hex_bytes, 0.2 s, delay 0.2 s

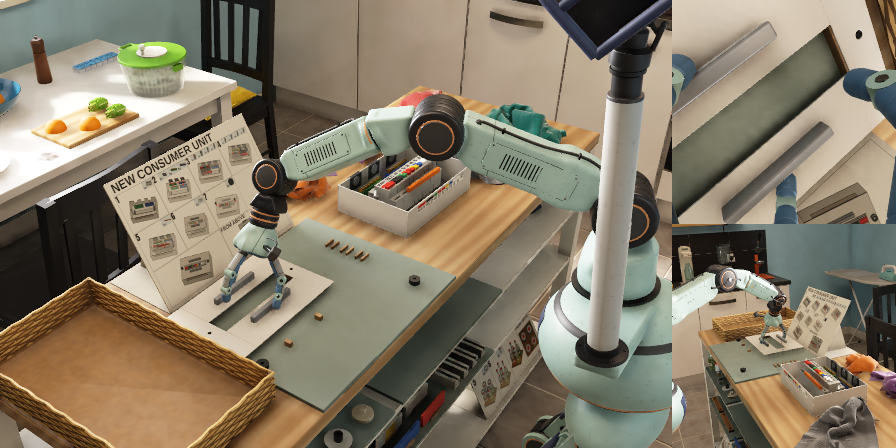R -194 1017 1315, -28 88 -38, -96 -24 15, 113, tips 0 -71 147, 46 26 148, -59 37 147. Base. Camera 1074, 0 54 84, 100 0 0

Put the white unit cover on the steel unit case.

897853693800800800591800800800800800800800800800800800800
